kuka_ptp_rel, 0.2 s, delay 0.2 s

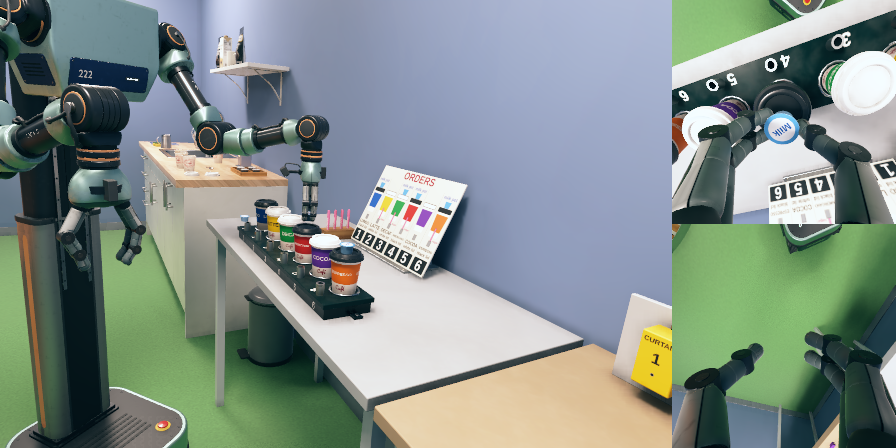R joints 22 21 89 21 -111 -73, 519 -363 203, 0 0 -100, 30 96 0, 45, tips 0 -32 146, 12 31 147, -12 31 147. L joints 32 0 73 0 -105 -59, 581 240 177, 0 0 -100, -51 86 0, 23, tips 0 20 145, 12 -20 147, -12 -20 147. Torso joints 915. Base. Camera 1128 -850 459, -38 89 -24, 91 40 7

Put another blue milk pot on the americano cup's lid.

R: PTP_REL {A1 -0.11, A2 0.06, A3 0.19, A4 0.09, A5 -0.04, A6 0.07}
R: GRIP(45.5)
L: PTP_REL {A1 -0.48, A2 0.11, A3 -0.86, A4 0.10, A5 1.37, A6 -0.04}
L: GRIP(21.2)
L: SET_thumb({thumb_x 0.0, thumb_y 4.3, thumb_z 1.3})
L: SET_index({index_x 0.0, index_y -4.2, index_z 0.9})
L: SET_middle({middle_x 0.0, middle_y -3.7, middle_z 0.9})
